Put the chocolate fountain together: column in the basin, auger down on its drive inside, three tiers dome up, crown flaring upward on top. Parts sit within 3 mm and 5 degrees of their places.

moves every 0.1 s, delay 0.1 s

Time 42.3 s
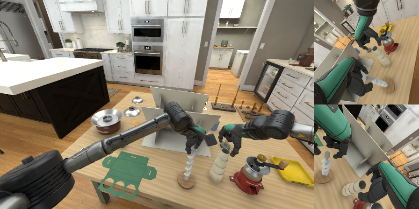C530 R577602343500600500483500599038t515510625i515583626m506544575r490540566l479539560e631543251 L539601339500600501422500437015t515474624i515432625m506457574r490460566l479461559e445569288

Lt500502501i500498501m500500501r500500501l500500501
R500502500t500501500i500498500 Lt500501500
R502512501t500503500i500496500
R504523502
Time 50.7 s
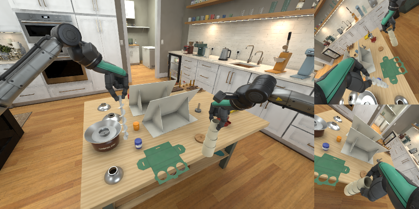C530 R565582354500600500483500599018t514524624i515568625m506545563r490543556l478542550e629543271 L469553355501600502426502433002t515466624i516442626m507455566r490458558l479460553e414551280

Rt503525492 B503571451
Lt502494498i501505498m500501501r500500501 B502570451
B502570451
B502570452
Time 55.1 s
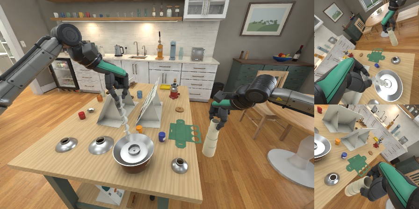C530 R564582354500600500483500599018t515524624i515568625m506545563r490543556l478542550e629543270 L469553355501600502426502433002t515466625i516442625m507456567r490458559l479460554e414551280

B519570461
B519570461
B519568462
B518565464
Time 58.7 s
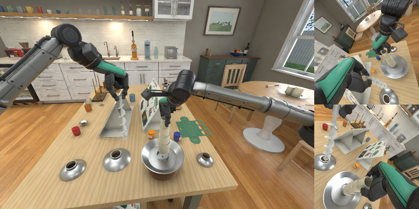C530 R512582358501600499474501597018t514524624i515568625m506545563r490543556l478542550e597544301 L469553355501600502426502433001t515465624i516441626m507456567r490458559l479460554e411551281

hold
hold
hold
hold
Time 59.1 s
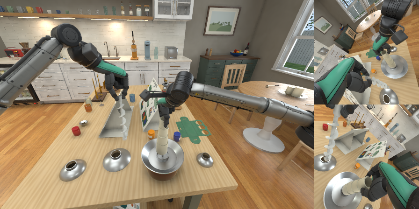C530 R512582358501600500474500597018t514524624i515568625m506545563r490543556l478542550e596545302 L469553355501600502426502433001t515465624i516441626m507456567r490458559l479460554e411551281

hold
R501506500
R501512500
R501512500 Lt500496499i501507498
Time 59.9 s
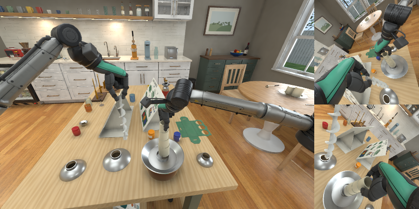C530 R512587358501600500474500597017t514524624i515568625m506545563r490543556l478542550e597547301 L469553355501600502426502433002t515466624i516442626m507456567r490458559l479460554e411551281

hold
hold
hold
hold
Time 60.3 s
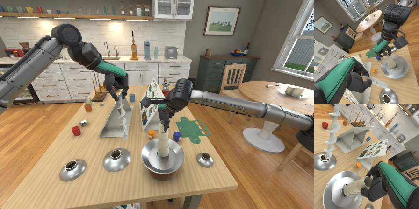C530 R512587358501600500474500597018t514524624i515568625m506545563r490543556l478542550e597547301 L469553355501600502426502433002t515466624i516442626m507456567r490458559l479460554e411551281

R500498499
hold
hold
hold
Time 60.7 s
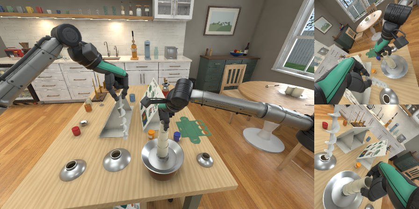C530 R512587358501600500474500597018t514524624i515568625m506545563r490543556l478542550e597546301 L469553355501600502426502433002t515466624i516442626m507456567r490458559l479460554e411551281

R501500500
R501502500
R502505500499500501500
R502505500499500502500
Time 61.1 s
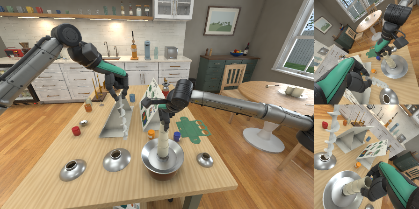C530 R512588358501600500474500597018t514524624i515568625m506545563r490543556l478542550e597547301 L469553355501600502426502433002t515466624i516442626m507456567r490458559l479460554e411551281

R501503500t504525492i504476492
R500501500
R499501499
R499502499
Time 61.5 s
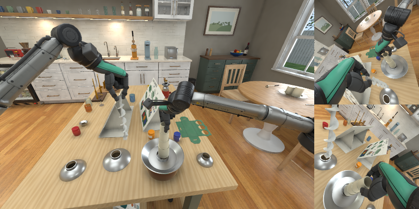C530 R513590358499600500474500597018t515524624i515568625m506545563r490543556l478542550e598548300 L469553355501600502426502433002t515466624i516442626m507456567r490458559l479460554e411551281

R500504499
R501505500
R500505500
R500504499
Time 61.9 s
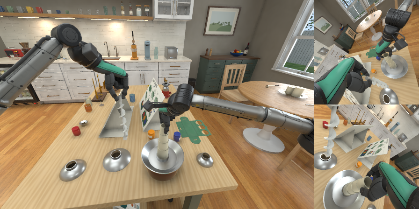C530 R513592358499600500474500597018t515524624i515568625m506545563r490543556l478542550e598548300 L469553355501600502426502433002t515466624i516442626m507456567r490458559l479460554e411551281

R500505499
R500505500
R500504500
hold
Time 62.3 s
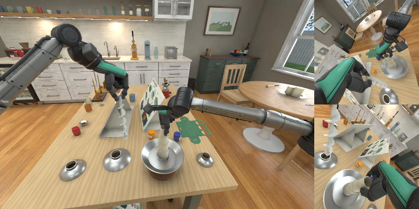C530 R513594358499600500474500597018t515524624i515568625m506545563r490543556l478542550e598549300 L469553355501600502426502433002t515466624i516442626m507456567r490458559l479460554e411551281

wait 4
Rt500513497i502487497
Rt499500500i500499500
Rt500499500i500501500
Rt500499500i500501500
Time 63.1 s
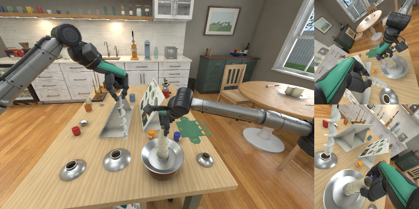C530 R513594358499600500474500597020t515522624i514569625m506545563r490543556l478542550e598549300 L469553355501600502426502433002t515466624i516442626m507456567r490458559l479460554e411551281

Rt500499500i500502500
R500499500t500498500i500502500
R500497500t500492500i500508500m500499504r500499504l500498503
R500492500t500488500i500513500m500498507l500499503 L501498500
R500479499t500488500i500513500m500498507r500498507l501498505 L504494500
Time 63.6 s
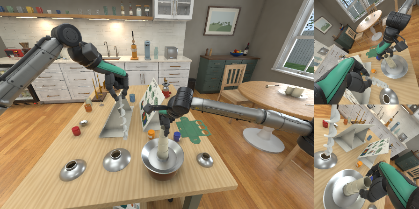C530 R513593358499600500474500597028t515517624i514576626m506544565r490542558l478541552e598549300 L469553355501600502426502433002t515466624i516442626m507456567r490458559l479460554e411551281

R504466500500501502500i501508500m500500506l501499503 L509488501500499500500
R518463503499505507500m500501504r500501503l501498503 L514482502500498500500
R535470506497509512500m500501503r500500502l501499503 L518477503500497500500
R548485508497512515500r500500502 L523474503501496500500
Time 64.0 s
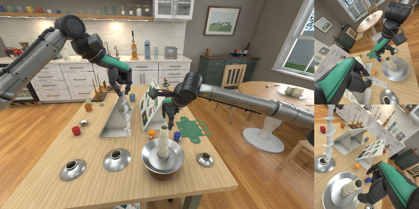C530 R518581359493600499478499598043t515507624i515586626m506543573r490541563l479539557e601546299 L474547356501600502427502431002t515466624i516442626m507456567r490458559l479460554e414548283

R554501508497512515500l500500502 L526471503501495500500
R553515507498511514500r500499501 L530469503500494501500
R550524506499510514500r500499501 L533468503500493501500
R546532505500510514500 L536473502501492500500t501494498
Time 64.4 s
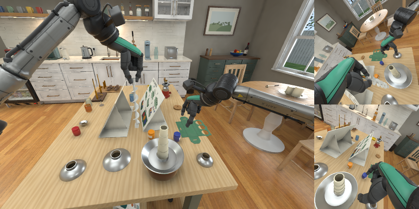C530 R538582362472596499495500600043t515507624i515586626m506544574r490540565l479539559e615547285 L485535357501600502433502426002t515466624i516442626m507456567r490458559l479460554e423539287

R543537504500510513500 L537480501501491500500r500500499
R539541503500510512500l500500501 L536490500501492500500
R537543502501509511500 L534499499501494500500m500499499
R533546501501508511500 L529506499500495500500
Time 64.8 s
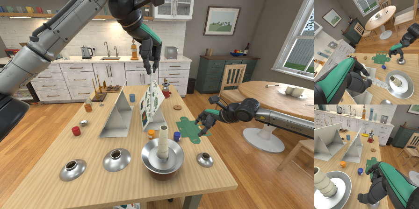C530 R555598364455589504509500600043t515507624i515586626m506544574r490540566l478539559e624548271 L500528358500600503442502419001t515465624i516442626m507456567r490458559l479460553e435530290

R531547501501508511500 L524509499500497500500
R529548500502508510500 L518509500501498499500
R527548499502508509500 L515509499
R526548498502508509500 L510507499500499500500
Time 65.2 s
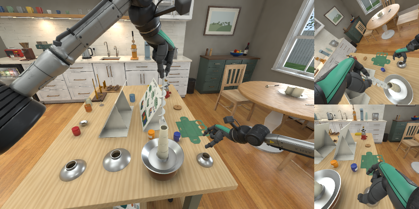C530 R567618365443581511520500598043t515507624i515586626m506544574r490540566l478539560e626550265 L510532358501600503445503416002t515465624i516442626m507455566r490458559l479460553e441531291

R524545497502507509500 L507505499
R522538497502506507500 L504502500
R519530498502505506500
R515522499502504504500
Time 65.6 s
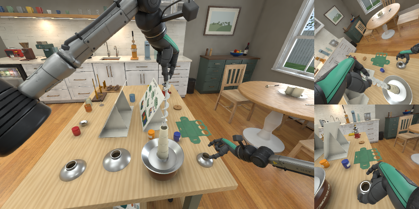C530 R576635364435574519529501596043t515507624i515586626m506544574r490540566l478539560e626554266 L513534358500600503446502416002t515465624i516442626m507455566r490458559l479460553e443532291

R511513500502503503500
R507506500
Re500507495
Re500506495
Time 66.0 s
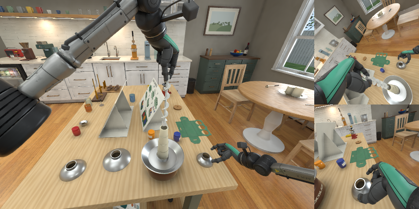C530 R580640364433570523532500595043t515507624i515586626m506544574r490540566l478539560e625557267 L513534358500600503446503416002t515465624i516442626m507455566r490458559l479460553e443532291

Re500506495
Re500506495
Re500506495
Re500506495
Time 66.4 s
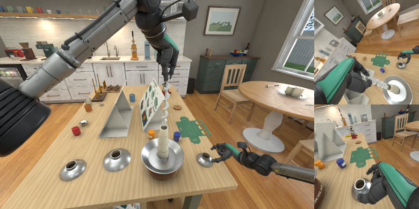C530 R580640364433571523532500595043t515507624i515586626m506544574r490540566l478539560e625557267 L512534358500600503446503416002t515465624i516442626m507455566r490458559l479460553e443532291

Re500506495
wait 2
L500500500
L499502500
L499505499500500499500
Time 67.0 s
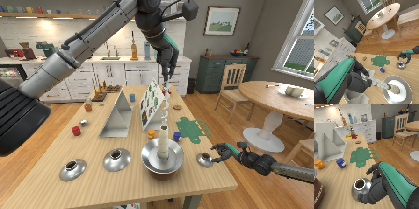C530 R580640364433571523532500595043t515507624i515586626m506544574r490540566l478539560e625557267 L512534358500600503446503416002t515465624i516442626m507455566r490458559l479460553e443532291

L499506499501500499500
L499505500501500499500
L498505500
L498505500
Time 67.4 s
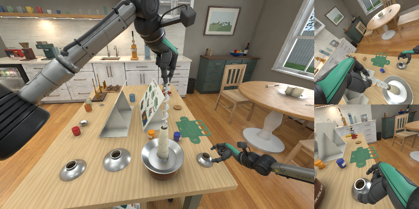C530 R580640364433571523532500595043t515507624i515586626m506544574r490540566l478539560e625557267 L512536358502600504446504416002t515465624i516442626m507455566r490458559l479460553e442534291

L499506500
L500506500
L500505499
L499505500
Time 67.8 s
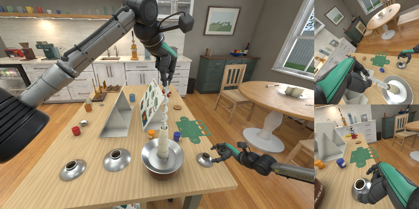C530 R580640364433571523532500595043t515507624i515586626m506544574r490540566l478539560e625557267 L512539358502600504446504416002t515465624i516442626m507455566r490458559l479460553e441536292

L498505500
L498506500
L499505500
L500505500
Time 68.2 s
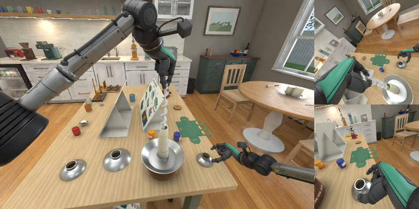C530 R580640364433571523532500595043t515507624i515586626m506544574r490540566l478539560e625557267 L511541358502600504446504416002t515465624i516442626m507455566r490458559l479460553e440537292

L500505500
L500506500t499495499i501507498
L499506500
L499505500
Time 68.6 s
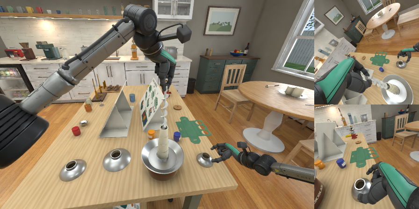C530 R580640364433571523532500595043t515507624i515586626m506544574r490540566l478539560e625557267 L511544358502600504446504416002t515466624i516442626m507455566r490458559l479460553e439539292

hold
hold
hold
Lt502494498i501505498m500501501
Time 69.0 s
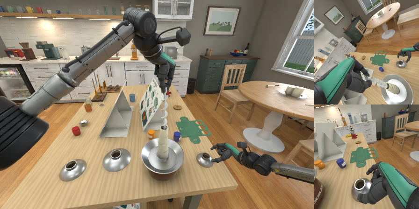C530 R580640364433571523532500595043t515507624i515586626m506544574r490540566l478539560e625557267 L511545358502600504446504416002t514466624i516443626m507455566r490458559l479460553e439540292

hold
hold
L500499499
hold
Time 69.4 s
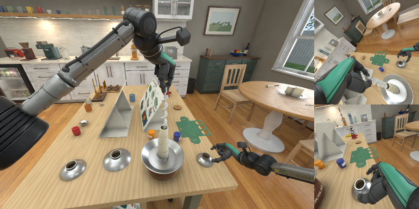C530 R580640364433571523532500595043t515507624i515586626m506544574r490540566l478539560e625557267 L511545358502600504446504416002t515466624i516442625m507456567r490458559l479460553e439540292

hold
L500502500
L501511499501500499500
L502522499501501499500
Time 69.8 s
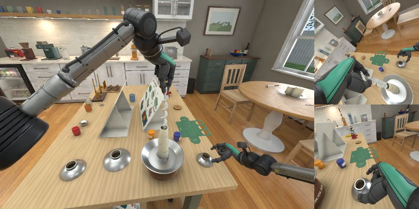C530 R580640364433571523532500595043t515507624i515586626m506544574r490540566l478539560e625557267 L511545358502600504446504416002t515466624i516442625m507456567r490458559l479460553e438540292

L502530499501508500500
L501533500500514500500
L500535501500517500500
L500535500500518499500
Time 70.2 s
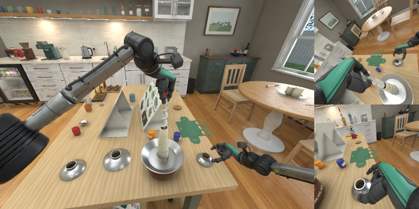C530 R580640364433571523532500595043t515507624i515586626m506544574r490540566l478539560e625557267 L512558358503600504435505424002t515466624i516442625m507456567r490458559l479460553e436548291

L499535500500518500500
L499534500500518500500
L500532500500517500500i501506498e499514497
L500529500500515499500t501493498i501507498m500499499e499512497
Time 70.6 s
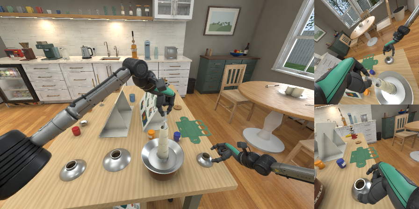C530 R580640364433571523532500595043t515507624i515586626m506544574r490540566l478539560e625557267 L512573358503600504418505444002t515466624i516442625m507456567r490458559l479460553e434557290

L500522500500511499500t501492498i501509497m500499498r500499499l500499499
L500514500500507500500t501493498i501507498m500499498r500499498
L500506500500504500500t501495499i501505499m500500499r500500499
Lm500501501r500501500
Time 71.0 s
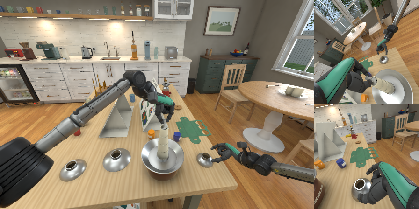C530 R580640364433571523532500595043t515507624i515586626m506544574r490540566l478539560e625557267 L512582358504600503410505456002t515466624i516442625m507455565r490457557l478459553e435561289

Lr500501501l500501501
hold
L500500500
L500502500
L500504499500498500500
L500504499500492500500
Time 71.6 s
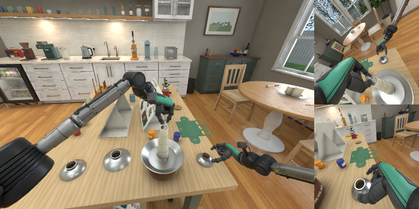C530 R580640364433571523532500595043t515507624i515586626m506544574r490540566l478539560e625557267 L512582358504600503410505457002t515466624i516442626m507456566r490458558l478460553e435561289

L500502500500485500500
L500502500500482500500i501506498
L500501499500481501500t501493498i501508497
R500500500 L500501499500481501500t502492498i501509497m500499499r500499499l501499499
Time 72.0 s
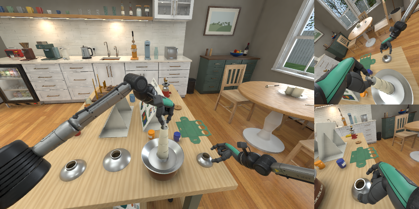C530 R580640364433571523532500595043t515507624i515586626m506544574r490540566l478539560e625557267 L512583358504600504419506441002t515466624i516442626m507456566r490458558l478460553e433562288

L500501500500480500500t502490497i501509497m500499498
L500501500500481500500t502489497i501510497r499499498l500499498
L500500500500481500500t502490497i501509497m500500498
L501499500500481500500t502492498i501508497
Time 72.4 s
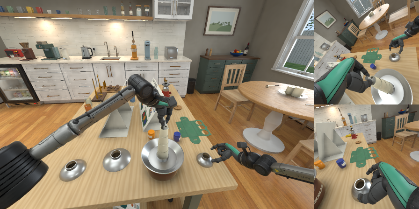C530 R580640364433571523532500595043t515507624i515586626m506544574r490540566l478539560e625557267 L512583358502600505439505421002t515465624i516443626m507455564r490457557l479459552e432563287

L501500499500481500500t501495499i501505498
L500501499500481501500m500500502r500500501l501500501
L500501500500481501500r500501502l501501502
L500501500500481501500
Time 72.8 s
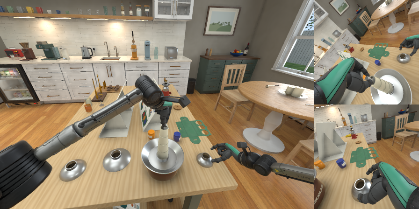C530 R580640364433571523532500595043t515507624i515586626m506544574r490540566l478539560e625557267 L512583358501600505463505407002t516466624i516443625m507455564r490457557l478458551e434563288

L500501500500482500500
L500501500500488500500t502494498m500501501
Lt502493498i500507498
Lt502495499i500505499
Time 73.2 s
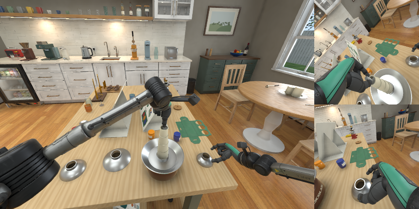C530 R580640364433571523532500595043t515507624i515586626m506544574r490540566l478539560e625557267 L512584358500600505486505401002t515466624i516443625m507455565r490458558l478459553e438562289

hold
L500500500500501501500
L500501500500504500500
L500503500500508500500
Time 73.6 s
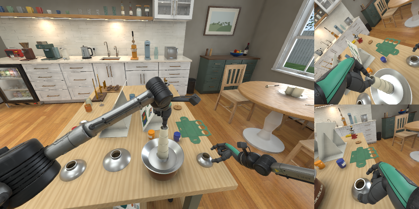C530 R580640364433571523532500595043t515507624i515586626m506544574r490540566l478539560e625557267 L512584358499600505486505401001t516466625i516443626m507456566r490458558l478459553e438562289

L499505500500510500500
L499504500500509500500
L500502499
L500500499500502500500
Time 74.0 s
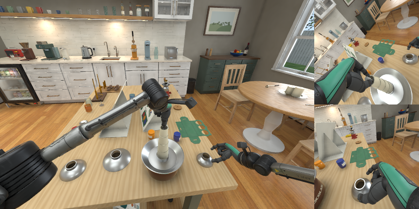C530 R580640364433571523532500595043t515507624i515586626m506544574r490540566l478539560e625557267 L512586358500600505474505404001t516466625i516443626m507456566r490458558l478459553e436563288

L500500500
hold
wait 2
Lt500495498r500500501
hold
